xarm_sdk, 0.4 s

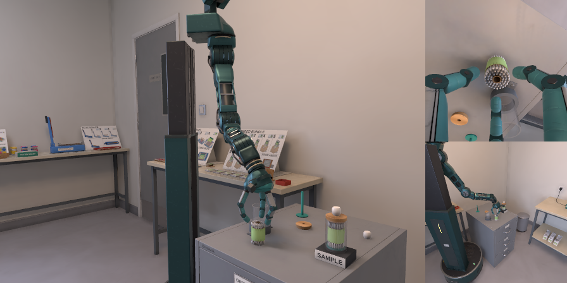R 254 -439 89, 0 0 -100, -73 69 0, 59, tips 0 -38 153, 32 19 153, -33 19 152. Base. Camera 265 -1418 422, -16 98 -8, 99 16 -2
arm.set_servo_cartesian([253.6, -439.2, 89.2, 179.8, 0.1, -133.3])
arm.set_gripper_position(340)
arm.move_thumb(0.0, -37.6, 152.7)
arm.move_index(32.5, 18.7, 152.9)
arm.move_middle(-33.3, 19.2, 152.5)
base.move(0.0, 0.0, 0.0)

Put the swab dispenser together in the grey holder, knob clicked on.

arm.set_servo_cartesian([253.4, -439.2, 57.0, 180.0, 0.0, -133.4])
arm.set_gripper_position(329)
arm.move_thumb(0.0, -37.1, 152.8)
arm.move_index(31.9, 18.0, 152.9)
arm.move_middle(-32.0, 18.6, 152.5)
base.move(-0.2, 0.0, 0.0)
